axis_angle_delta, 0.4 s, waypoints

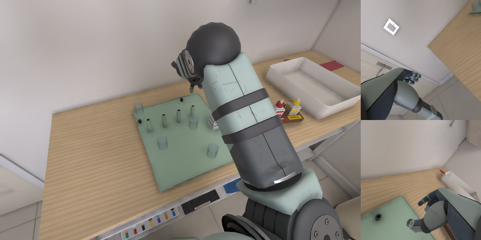R 598 -439 119, 28 3 -96, 10 -99 0, 24, tips 13 13 104, 13 63 105, 5 37 62, -8 34 56. L 457 326 204, 0 0 -100, -100 0 0, 81, tips 13 10 103, 18 -89 104, 3 -89 105, -11 -90 102. Base. Head -33 48. Camera 120 -43 599, 56 -36 -75, -54 -84 0

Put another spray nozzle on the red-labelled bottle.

right position: 4.0 3.7 -5.4; rotation: -0.01 -0.75 -0.66 20.2; gripper: 1.8; thumb: 0.0 0.4 0.0; index: 0.0 -0.5 0.0; middle: 0.0 0.0 0.0; ring: 0.0 0.0 -0.1
left position: 0.0 0.0 0.0
base: 0.0 0.0 0.0
